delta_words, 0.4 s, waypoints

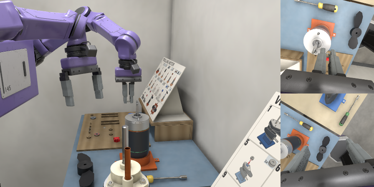R -163 200 686, 13 98 -12, -66 0 -75, 94. L -45 261 881, 0 100 0, -99 0 -15, 13. Base. Camera 535, 0 26 97, 100 0 0

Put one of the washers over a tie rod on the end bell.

R right 0 tipaway 0 L right 38 down 16 near 22 tipaway 0 close 3 B500500500
